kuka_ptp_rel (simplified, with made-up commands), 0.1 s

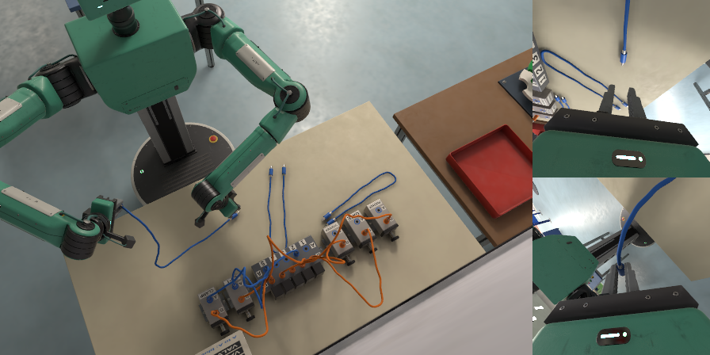R joints 125 45 -126 92 -27 96 -10, 506 -239 340, -57 36 -74, 51 -55 -66, 13. L joints 92 15 -105 90 -89 98 -3, 562 70 111, -9 37 -93, -98 -21 1, 24. Torso joints 649. Base. Camera 1057 -62 1389, -37 20 -91, 47 88 -1

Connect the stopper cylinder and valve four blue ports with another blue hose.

R: PTP_REL {A1 -0.33, A2 0.05, A3 -0.12, A4 0.23, A5 -0.26, A6 -0.44, A7 -0.16}
R: GRIP(0.0)
L: PTP_REL {A1 -0.96, A2 -3.51, A3 -2.61, A4 -4.23, A5 0.54, A6 0.54, A7 -0.39}
SET_torso({t1 4.6})
